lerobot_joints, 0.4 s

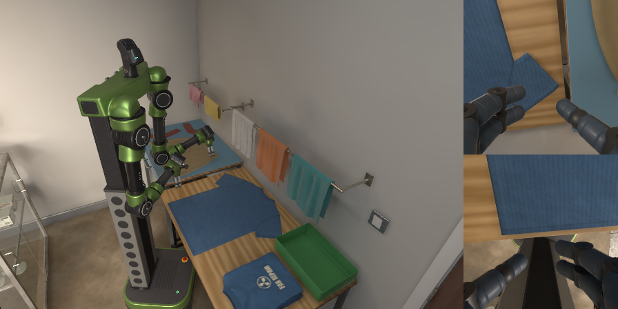R joints -68 -12 119 32 -82 129, 154 117 253, 0 0 -100, 53 -85 0, 28, tips 0 -23 145, 12 22 146, -12 22 146. L joints 35 -13 122 -37 -86 -110, 333 474 269, 15 9 -99, -29 96 4, 31, tips 0 25 146, 12 -23 147, -12 -23 147. Torso joints 823. Base. Camera 544 -1224 1349, -3 84 -54, 100 5 3
{"right_j1.pos": -68.3, "right_j2.pos": -11.9, "right_j3.pos": 119.2, "right_j4.pos": 31.5, "right_j5.pos": -82.1, "right_j6.pos": 129.2, "right_grip.pos": 22, "right_thumb_x.pos": 0.0, "right_thumb_y.pos": -22.7, "right_thumb_z.pos": 144.8, "right_index_x.pos": 11.5, "right_index_y.pos": 22.1, "right_index_z.pos": 146.2, "right_middle_x.pos": -11.5, "right_middle_y.pos": 22.1, "right_middle_z.pos": 146.2, "left_j1.pos": 34.6, "left_j2.pos": -12.7, "left_j3.pos": 121.5, "left_j4.pos": -37.1, "left_j5.pos": -85.5, "left_j6.pos": -109.5, "left_grip.pos": 25, "left_thumb_x.pos": 0.0, "left_thumb_y.pos": 24.8, "left_thumb_z.pos": 145.6, "left_index_x.pos": 11.5, "left_index_y.pos": -23.5, "left_index_z.pos": 146.9, "left_middle_x.pos": -11.5, "left_middle_y.pos": -23.5, "left_middle_z.pos": 146.9, "t1.pos": 823.5, "forward.pos": 0.0, "left.pos": 0.0, "turn_left.pos": 0.0}

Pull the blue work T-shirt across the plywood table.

{"right_j1.pos": -68.1, "right_j2.pos": -11.9, "right_j3.pos": 119.1, "right_j4.pos": 31.6, "right_j5.pos": -82.1, "right_j6.pos": 129.1, "right_grip.pos": 24, "right_thumb_x.pos": 0.0, "right_thumb_y.pos": -24.5, "right_thumb_z.pos": 145.2, "right_index_x.pos": 11.5, "right_index_y.pos": 23.5, "right_index_z.pos": 146.5, "right_middle_x.pos": -11.5, "right_middle_y.pos": 23.5, "right_middle_z.pos": 146.5, "left_j1.pos": 34.5, "left_j2.pos": -12.7, "left_j3.pos": 121.2, "left_j4.pos": -37.2, "left_j5.pos": -85.4, "left_j6.pos": -109.3, "left_grip.pos": 25, "left_thumb_x.pos": 0.0, "left_thumb_y.pos": 25.1, "left_thumb_z.pos": 145.6, "left_index_x.pos": 11.5, "left_index_y.pos": -24.2, "left_index_z.pos": 147.2, "left_middle_x.pos": -11.5, "left_middle_y.pos": -24.2, "left_middle_z.pos": 147.2, "t1.pos": 812.0, "forward.pos": -0.2, "left.pos": 0.0, "turn_left.pos": 0.0}
